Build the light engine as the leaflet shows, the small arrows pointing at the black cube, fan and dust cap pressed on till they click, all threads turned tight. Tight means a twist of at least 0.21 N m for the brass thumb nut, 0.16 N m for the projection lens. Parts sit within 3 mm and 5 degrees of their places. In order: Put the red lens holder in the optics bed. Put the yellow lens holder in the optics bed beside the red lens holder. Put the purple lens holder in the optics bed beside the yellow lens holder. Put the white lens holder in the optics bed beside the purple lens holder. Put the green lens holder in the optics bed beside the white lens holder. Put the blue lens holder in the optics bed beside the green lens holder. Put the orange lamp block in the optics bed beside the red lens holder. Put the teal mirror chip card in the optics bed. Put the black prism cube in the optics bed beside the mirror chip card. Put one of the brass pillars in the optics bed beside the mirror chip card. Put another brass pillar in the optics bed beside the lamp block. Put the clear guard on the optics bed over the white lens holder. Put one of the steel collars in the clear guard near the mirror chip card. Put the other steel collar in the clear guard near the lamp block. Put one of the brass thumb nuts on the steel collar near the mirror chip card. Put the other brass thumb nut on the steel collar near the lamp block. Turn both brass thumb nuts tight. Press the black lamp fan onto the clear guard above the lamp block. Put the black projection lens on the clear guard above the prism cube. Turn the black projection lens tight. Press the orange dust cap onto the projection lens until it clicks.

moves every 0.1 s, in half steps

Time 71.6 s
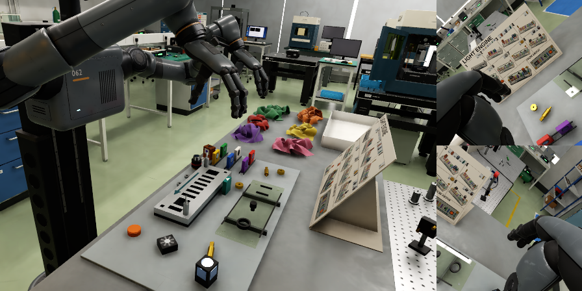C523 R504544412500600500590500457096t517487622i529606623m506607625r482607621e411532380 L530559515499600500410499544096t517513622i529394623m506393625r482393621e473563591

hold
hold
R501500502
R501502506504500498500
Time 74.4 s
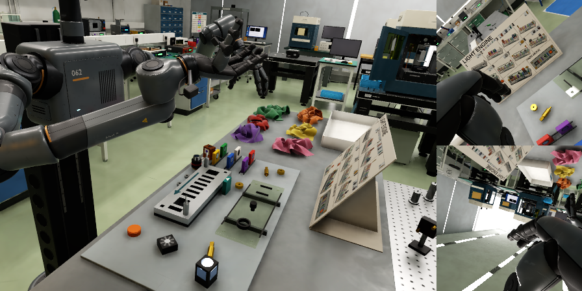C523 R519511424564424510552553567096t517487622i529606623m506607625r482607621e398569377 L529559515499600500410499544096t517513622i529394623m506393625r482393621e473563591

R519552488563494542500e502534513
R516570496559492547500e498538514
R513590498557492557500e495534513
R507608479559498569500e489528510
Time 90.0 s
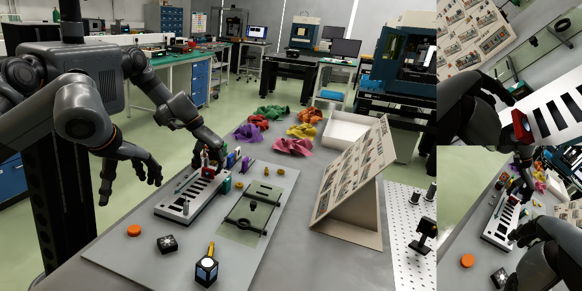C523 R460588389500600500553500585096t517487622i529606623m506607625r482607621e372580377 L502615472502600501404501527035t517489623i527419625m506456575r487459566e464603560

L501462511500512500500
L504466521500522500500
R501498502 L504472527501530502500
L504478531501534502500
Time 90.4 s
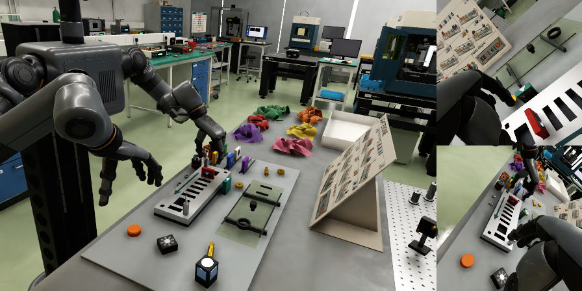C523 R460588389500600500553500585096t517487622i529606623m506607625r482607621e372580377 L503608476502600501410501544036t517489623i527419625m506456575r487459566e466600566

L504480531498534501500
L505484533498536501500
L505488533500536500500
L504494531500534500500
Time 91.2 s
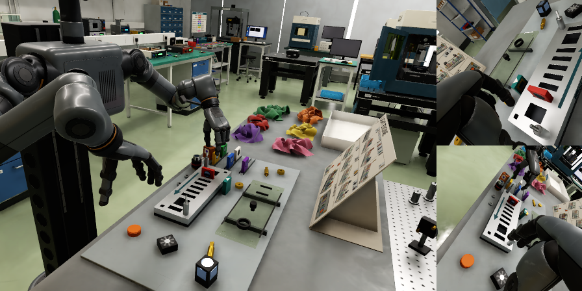C523 R460588389500600500553500585096t517487622i529606623m506607625r482607621e372580377 L505606490501600500445500584036t517489623i527419625m506456575r487459566e459592586

L505512533500534500500
L505510533498534501500
L504510531499536503500
L506510530501536502500
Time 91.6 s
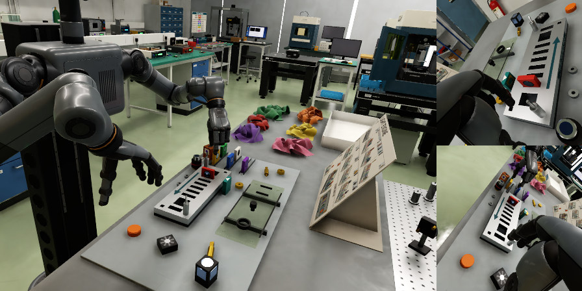C523 R460588389500600500553500585096t517487622i529606623m506607625r482607621e372580377 L506609497501600499469501595036t517489623i527419625m506456575r487459566e455589592

L507512532500536500500
L507512532500536500500
L504510531501534502500
L504510531503534501500
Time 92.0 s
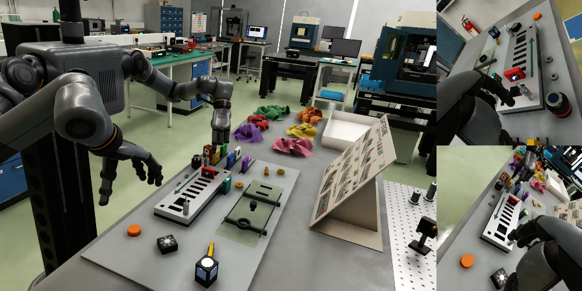C523 R460588389500600500553500585096t517487622i529606623m506607625r482607621e372580377 L507611503500600499492501600036t517489623i527419625m506456575r487459566e454586594

L504512531502536499500
L506510530500536500500
L506510530501534502500
L504508525501528502500
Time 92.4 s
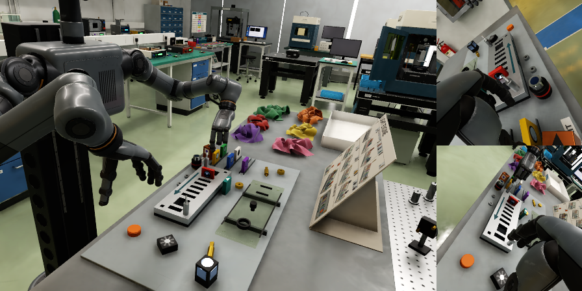C523 R460588389500600500553500585096t517487622i529606623m506607625r482607621e372580377 L508613510500600500521500598036t517489623i527419625m506456575r487459566e456585595

L503506519501520502500
L503502510500510500500
hold
hold
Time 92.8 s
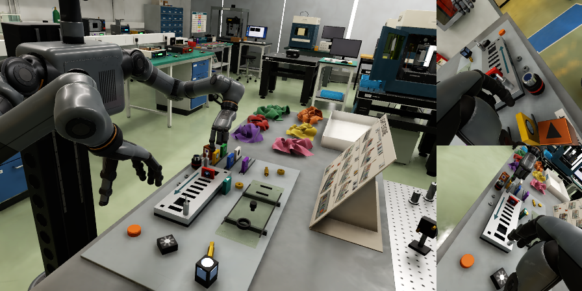C523 R460588389500600500553500585096t517487622i529606623m506607625r482607621e372580377 L508614512500600499528501596036t517489623i527419625m506456575r487459566e456584595

L500508500
L500518500
L500524500503500501500
L499526498t500497500i500503500
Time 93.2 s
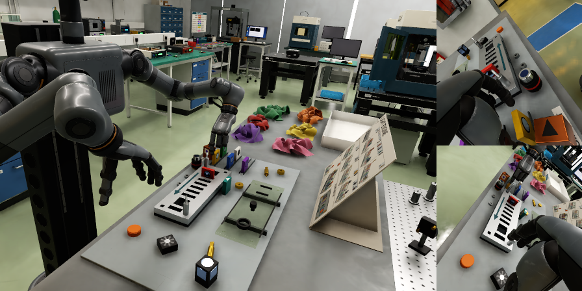C523 R460588389500600500553500585096t517487622i529606623m506607625r482607621e372580377 L508618512499600500528500596036t517489623i527419625m506456575r487459566e456585594

L499522498
L500518500t500491500i499509499m500500498r500500498
Lt500499500i500501500m500500501r500501500
Lt500500501m500500501
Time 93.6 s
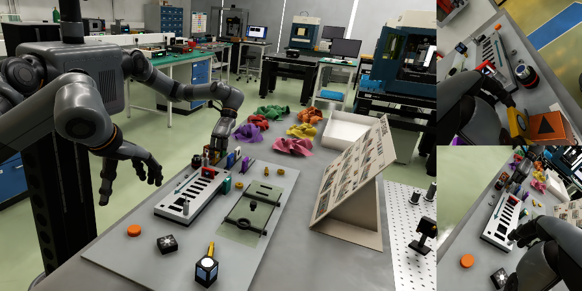C523 R460588389500600500553500585096t517487622i529606623m506607625r482607621e372580377 L508621512499600500528500596027t517484623i526425624m506456574r487460565e455586594

L500500500t500499500i500502500m500500501
Lt500496500i500505500r500500501
hold
Lt500495500i500499500
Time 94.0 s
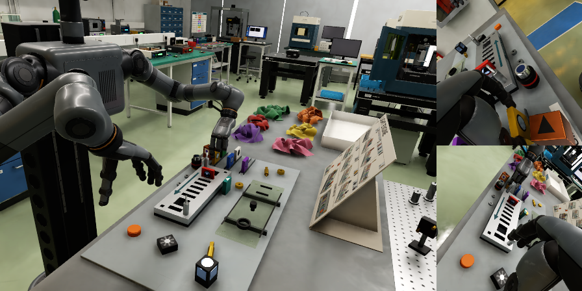C523 R460588389500600500553500585096t517487622i529606623m506607625r482607621e372580377 L508621512500600500528500596026t517483624i526426625m506456575r487460567e455586594

Lt500494499i499505499m500500499r500500499
Lt501488498i499513497m500500497r500500497
Lt501483497i498519496
Lt502483497m500500497r500500497
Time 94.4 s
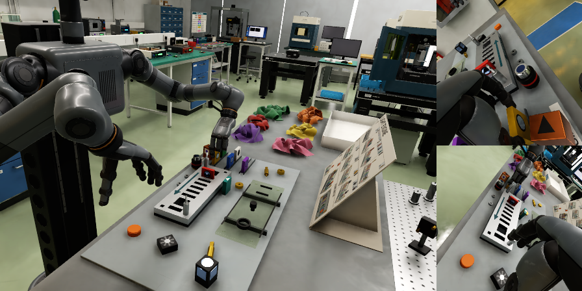C523 R460588389500600500553500585096t517487622i529606623m506607625r482607621e372580377 L508621512500600500528500596023t516481623i526427625m506456573r487460564e455586594

Lt503482497i499518496m500500497r500500497
Lm500500497r500500497
Lm500500497r500500497
L500498500
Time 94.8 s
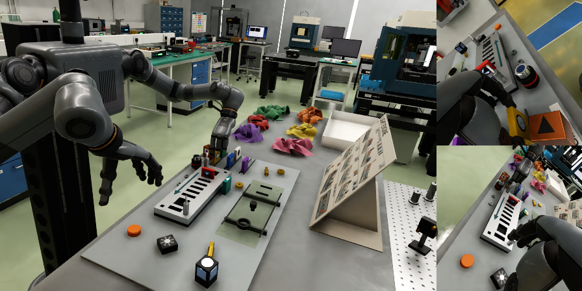C523 R460588389500600500553500585096t517487622i529606623m506607625r482607621e372580377 L508621512500600500528500596023t516481624i526427625m506456569r487460561e455586594

L499488498m500500497r500500497
L498478496500496500500
L497468490500488500500
L495464480500480500500m500500497r500499499
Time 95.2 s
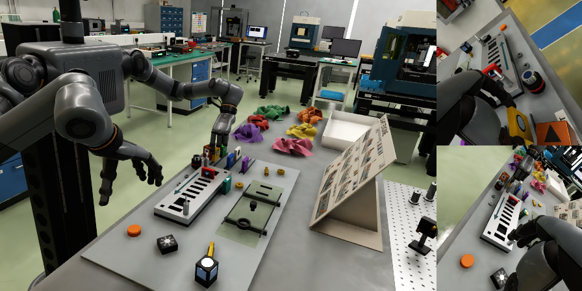C523 R460588389500600500553500585096t517487622i529606623m506607625r482607621e372580377 L508616510499600501522500598023t516481624i526427625m506456566r487460558e456585594

L495462471500474500500
L494464465500468500500
L493466463500464500500t504481496i498518495m500499499r500499499
L491468464497464499500
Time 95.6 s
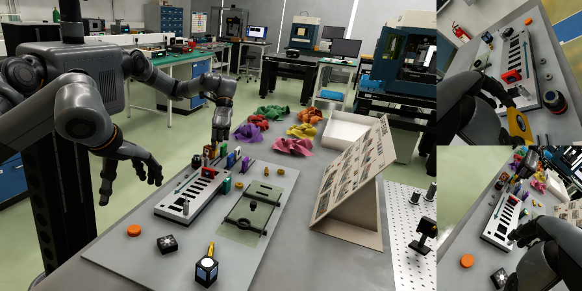C523 R460588389500600500553500585096t517487622i529606623m506607625r482607621e372580377 L507608503499600501498499600023t516481623i526427625m506456564r487459557e457584594

L491466464497466499500
L491466464500466500500r500499499
L494466465500464500500
L493468463500464500500
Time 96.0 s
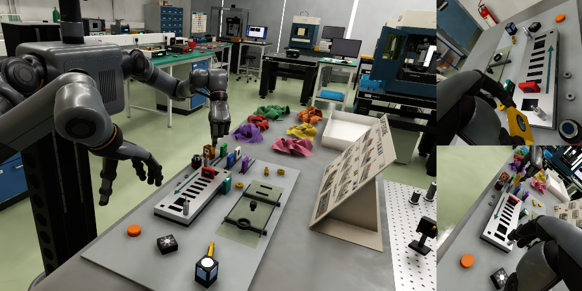C523 R460588389500600500553500585096t517487622i529606623m506607625r482607621e372580377 L505601495499600500472499596023t516481623i526427625m506455563r486458556e459584592

L491470464500464500500
L491474464499464498500
L493482463499466498500
L493492463500466500500
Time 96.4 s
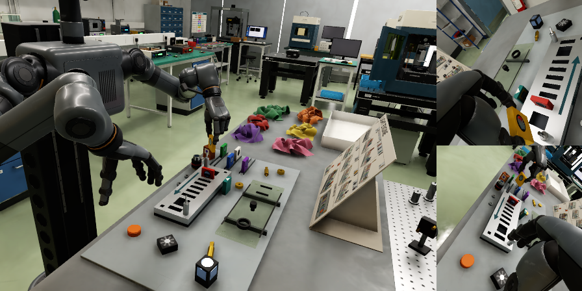C523 R460588389500600500553500585096t517487622i529606623m506607625r482607621e372580377 L503596487500600501448499585023t516481623i526427625m506455563r486458556e465584588

L493500463500464500500
L491504464500464500500
L491508464500466500500
L493512463499464498500
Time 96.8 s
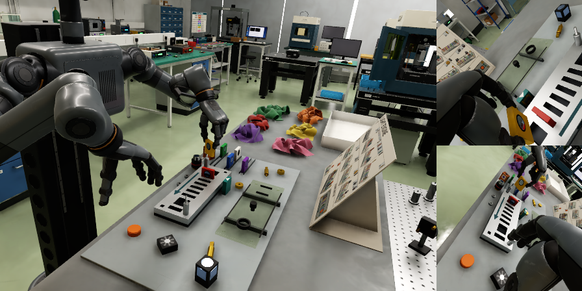C523 R460588389500600500553500585096t517487622i529606623m506607625r482607621e372580377 L502598480499600501427499568023t516481623i526427625m506455563r486458556e471586579

L493516463499464498500
L491516464500466500500
L491516464500466500500
L493516463500464500500
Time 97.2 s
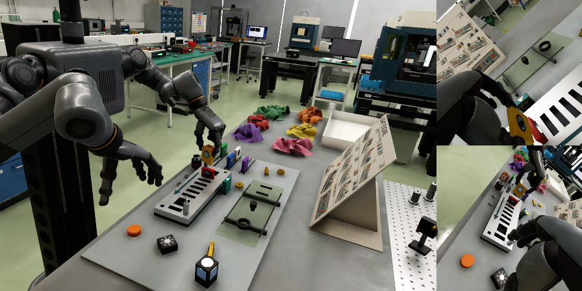C523 R460588389500600500553500585096t517487622i529606623m506607625r482607621e372580377 L500601473499600500413499550023t516481623i526427625m506455563r486458556e475590568

L493518468499468498500t505482496
L492522470499472498500
L495532480500480500500
L498538487500488500500
